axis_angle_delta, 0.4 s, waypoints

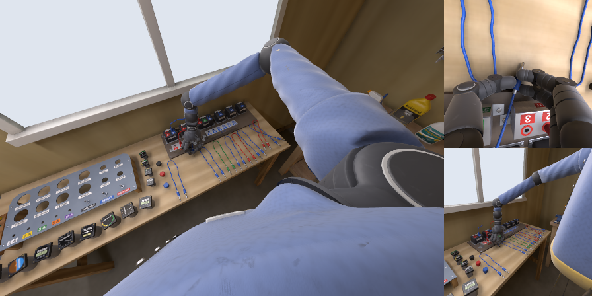R 676 -66 15, -26 20 -95, -9 97 23, 1, tips 0 -15 159, 15 6 160, -15 12 160. Base. Head -24 57. Camera 123 -34 858, 50 -22 -84, -40 -92 0

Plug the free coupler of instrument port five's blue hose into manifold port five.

position: 0.8 -1.8 7.2; rotation: -0.20 -0.63 0.75 18.6; gripper: 0.0; thumb: 0.0 0.8 -0.5; index: 0.0 -0.4 -0.1; middle: 0.0 -0.8 -0.4
base: 0.0 0.0 0.0
head: 0.1 0.0
